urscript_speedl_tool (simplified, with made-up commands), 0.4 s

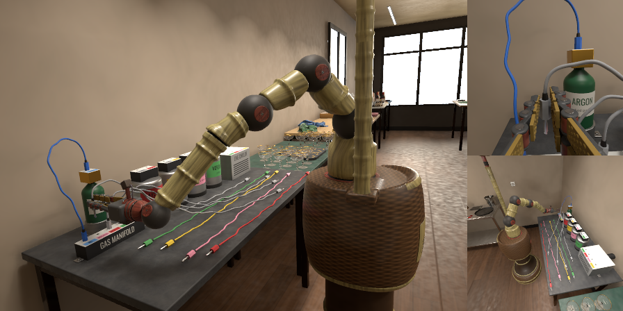R -482 337 965, -86 1 51, 51 0 86, 16. Base. Camera 1265, -1 21 98, 100 6 0

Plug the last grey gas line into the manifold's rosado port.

speedl(in_tool([-0.088, -0.001, 0.011, 0.01, 0.00, 0.00]), a=5)
rq_move(255)
set_base([0.000, 0.000, 0.000])
